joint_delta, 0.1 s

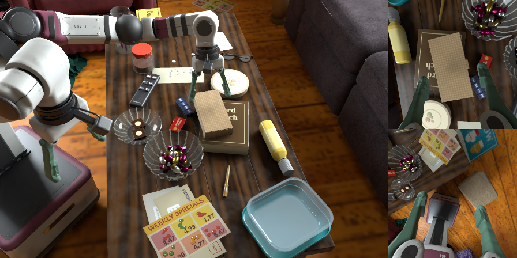R joints 115 8 6 -157 116 -160, 527 2 807, 0 0 -100, 0 -100 0, 100. L joints 46 61 39 -115 95 -67, 525 469 587, 27 -26 -93, -65 -76 2, 100. Torso joints 349. Camera 937 -193 1350, -37 53 -76, 81 58 0

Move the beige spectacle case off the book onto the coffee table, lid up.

R499500501500501500500 L501480477487481478500
